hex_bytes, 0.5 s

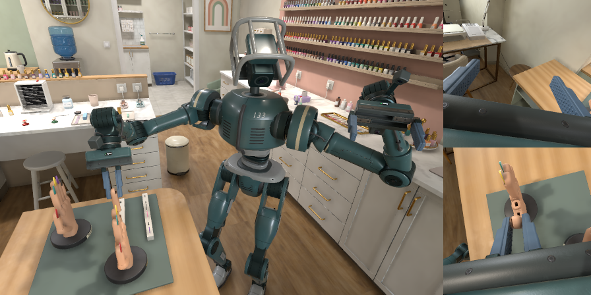R -276 427 540, 19 83 -52, -94 0 -33, 16. L 350 208 470, -36 23 -91, -93 2 37, 110. Base. Camera 652, 2 46 89, 100 -3 0

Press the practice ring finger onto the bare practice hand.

88F7F2827800800800FF1800800800800800800000800800800
